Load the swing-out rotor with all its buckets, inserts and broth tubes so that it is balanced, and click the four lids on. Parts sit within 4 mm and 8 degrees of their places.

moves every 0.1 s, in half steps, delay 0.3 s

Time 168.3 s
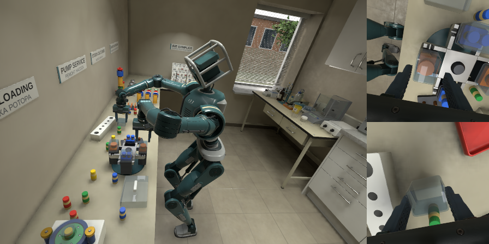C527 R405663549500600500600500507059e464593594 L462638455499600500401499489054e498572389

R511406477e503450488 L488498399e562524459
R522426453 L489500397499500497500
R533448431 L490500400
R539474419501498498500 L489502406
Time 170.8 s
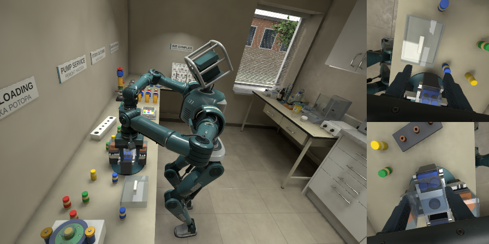C527 R440637476501600500599499511059e460576548 L457635408500600500401500488054e524584372

R500540500
R500540500
R502532501
R502518501
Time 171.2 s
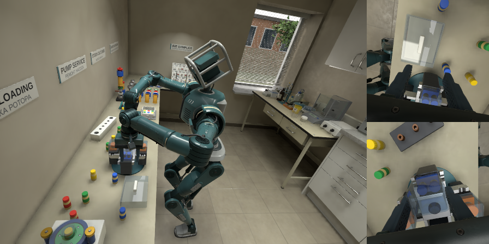C527 R440644476500600499599500512059e459579548 L457635408500600500401500488054e524584372

R500506500
hold
hold
R500504500
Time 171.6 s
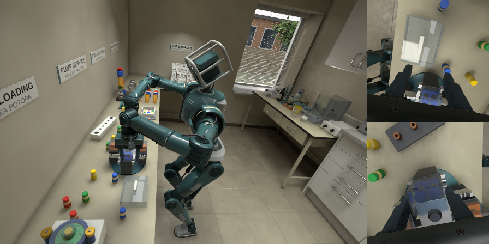C527 R440649476500600499599500512059e458582548 L457635408500600500401500488054e524584372

R500510500
R500518500
R500522500
R500522500
R500530500
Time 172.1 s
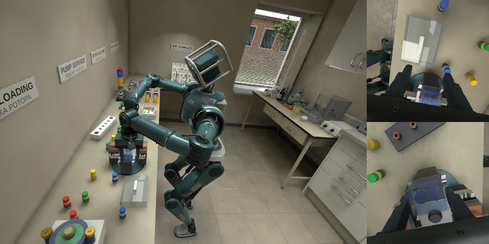C527 R440650476500600499599500512059e458583548 L457635408500600500401500488054e524584372

R500532500
hold
L496502498
hold
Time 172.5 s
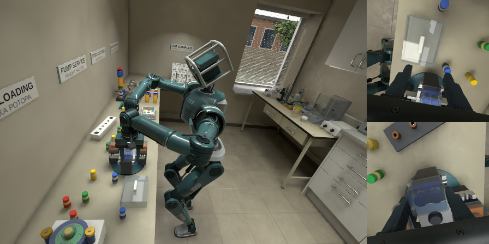C527 R440651476500600499599500512059e458583548 L457635408500600500401500488054e524584372

R500528500
R500520500
R500512500
R500504500
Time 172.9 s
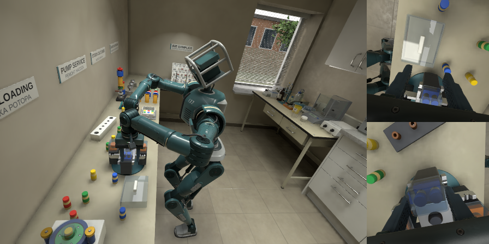C527 R440651476500600499599500512059e458583548 L457635408500600500401500488054e524584372

R500498500
R500496500
hold
hold
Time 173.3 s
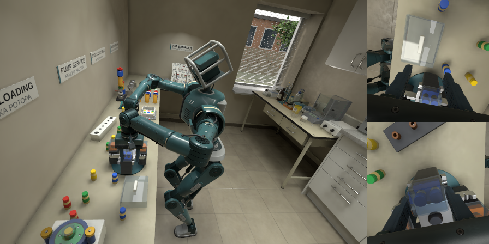C527 R440651476500600499599500512059e458583548 L457635407500600500401500488054e524584372

R501496498500500500510
R501496498500500500508
R500498500
hold
R499490502
